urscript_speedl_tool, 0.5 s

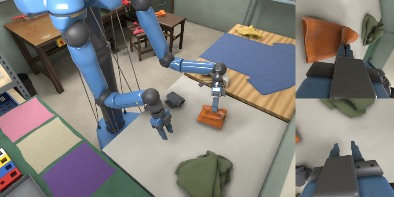R 70 796 523, 33 91 -26, -61 0 -79, 40. L 344 817 689, -13 70 -70, -36 -69 -63, 7. Base. Camera 1047, -2 72 69, 100 3 0

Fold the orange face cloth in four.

speedl(in_tool([0.000, 0.000, 0.000, 0.00, 0.00, 0.00]), a=5) # right
rq_move(148) # right
speedl(in_tool([0.002, -0.057, -0.005, -0.18, 0.02, -0.04]), a=5) # left
rq_move(235) # left
set_base([0.000, 0.000, 0.000])
